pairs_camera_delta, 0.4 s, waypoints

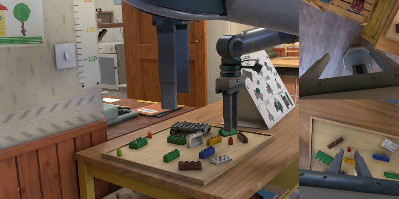R 265 87 1211, 5 98 20, -59 19 -79, 34. L 47 -11 649, 5 98 20, 24 -20 95, 128. Base. Camera 1212, -5 -98 -20

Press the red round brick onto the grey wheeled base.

R: position x=+2 y=+41 z=+9 | L: position x=+0 y=+0 z=+0 rotation rx=+0.1 ry=+0.0 rz=+0.0 | base forward=+0 left=+0 turn_left=+0.0
